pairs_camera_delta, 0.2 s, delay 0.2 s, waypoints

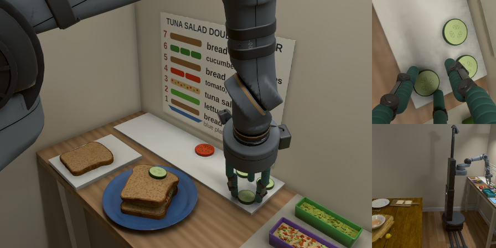R 138 142 723, 12 65 75, 33 -74 59, 46. Camera 507, 1 -87 -49

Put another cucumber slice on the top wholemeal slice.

position x=+2 y=+1 z=+1 rotation rx=+0.2 ry=+0.3 rz=-0.3 grip=-1
